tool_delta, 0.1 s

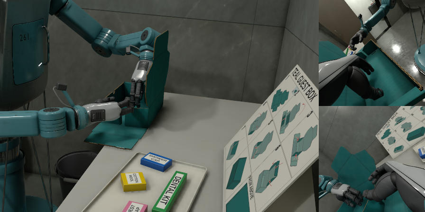R -94 363 1027, 27 2 96, 96 -4 -27, 31, tips 15 24 125, 21 70 126, 4 70 126. L -45 418 1200, 0 100 2, 18 -2 98, 57, tips 15 -11 125, 21 -83 125, 4 -83 125. Camera 456, 2 34 94, 100 -7 0

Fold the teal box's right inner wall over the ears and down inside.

R491479468493506514507t500496500i500504500m500504500 L500499527500500500501t500500500i500500500m500500500
